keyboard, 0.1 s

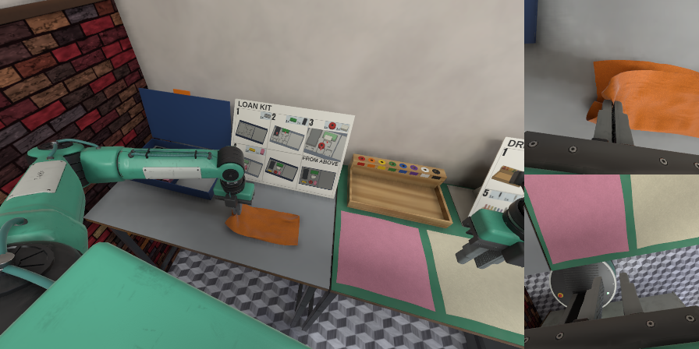R 406 422 174, 0 100 0, 96 0 -28, 22. L -81 599 406, 0 100 0, 98 0 -20, 2. Base. Head 24 46. Camera 658, 0 73 69, 100 0 0

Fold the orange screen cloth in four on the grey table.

L> a2 f10 w1 l1 x2
